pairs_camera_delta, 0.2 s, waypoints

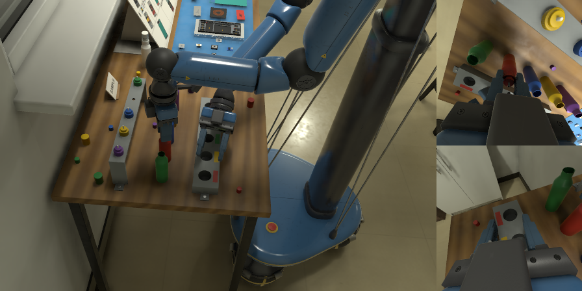R -23 23 1090, -23 95 -21, -97 -22 8, 50. L -144 -35 1068, -8 67 74, -33 -72 61, 24. Base. Camera 891, 8 -67 -74

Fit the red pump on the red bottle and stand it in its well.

R: position x=-1 y=+0 z=+0 rotation rx=+0.0 ry=+0.1 rz=-0.1 | L: position x=+0 y=+3 z=+3 rotation rx=-2.6 ry=+16.9 rz=+19.2 grip=-24 | base forward=+0 left=+0 turn_left=+0.0
